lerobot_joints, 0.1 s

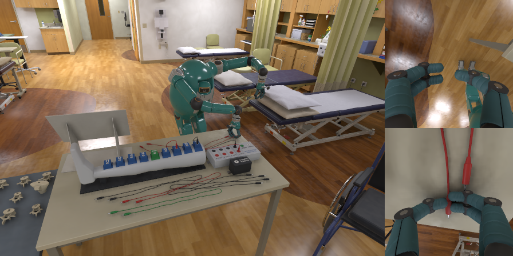R joints 75 27 -67 69 70 -83 -117, 522 -56 -1, 0 0 -100, -99 12 0, 2, tips 0 -11 128, 12 7 129, -12 9 130. L joints 84 85 -70 106 -82 85 -49, 443 343 196, 0 0 -100, 1 -100 0, 18, tips 0 18 129, 12 -17 131, -12 -17 131. Torso joints 472. Base. Camera 1408 -1298 912, -65 59 -49, 66 75 2
{"right_j1.pos": 75.5, "right_j2.pos": 26.7, "right_j3.pos": -67.4, "right_j4.pos": 69.0, "right_j5.pos": 70.2, "right_j6.pos": -82.6, "right_j7.pos": -117.1, "right_grip.pos": 2, "right_thumb_x.pos": 0.0, "right_thumb_y.pos": -10.9, "right_thumb_z.pos": 128.3, "right_index_x.pos": 11.5, "right_index_y.pos": 7.4, "right_index_z.pos": 129.3, "right_middle_x.pos": -11.5, "right_middle_y.pos": 8.9, "right_middle_z.pos": 129.8, "left_j1.pos": 83.8, "left_j2.pos": 84.9, "left_j3.pos": -69.9, "left_j4.pos": 106.4, "left_j5.pos": -82.1, "left_j6.pos": 85.0, "left_j7.pos": -48.7, "left_grip.pos": 14, "left_thumb_x.pos": 0.0, "left_thumb_y.pos": 18.4, "left_thumb_z.pos": 129.3, "left_index_x.pos": 11.5, "left_index_y.pos": -16.9, "left_index_z.pos": 130.6, "left_middle_x.pos": -11.5, "left_middle_y.pos": -16.9, "left_middle_z.pos": 130.6, "t1.pos": 472.4, "forward.pos": 0.0, "left.pos": 0.0, "turn_left.pos": 0.0}

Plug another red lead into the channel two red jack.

{"right_j1.pos": 75.5, "right_j2.pos": 26.7, "right_j3.pos": -67.4, "right_j4.pos": 69.0, "right_j5.pos": 70.2, "right_j6.pos": -82.6, "right_j7.pos": -117.2, "right_grip.pos": 0, "right_thumb_x.pos": 0.0, "right_thumb_y.pos": 5.3, "right_thumb_z.pos": 116.7, "right_index_x.pos": 11.5, "right_index_y.pos": -6.5, "right_index_z.pos": 121.3, "right_middle_x.pos": -11.5, "right_middle_y.pos": -5.6, "right_middle_z.pos": 121.0, "left_j1.pos": 83.8, "left_j2.pos": 84.8, "left_j3.pos": -70.0, "left_j4.pos": 106.4, "left_j5.pos": -82.1, "left_j6.pos": 85.0, "left_j7.pos": -48.7, "left_grip.pos": 15, "left_thumb_x.pos": 0.0, "left_thumb_y.pos": 18.2, "left_thumb_z.pos": 129.3, "left_index_x.pos": 11.5, "left_index_y.pos": -16.6, "left_index_z.pos": 130.6, "left_middle_x.pos": -11.5, "left_middle_y.pos": -16.6, "left_middle_z.pos": 130.6, "t1.pos": 472.4, "forward.pos": 0.0, "left.pos": 0.0, "turn_left.pos": 0.0}
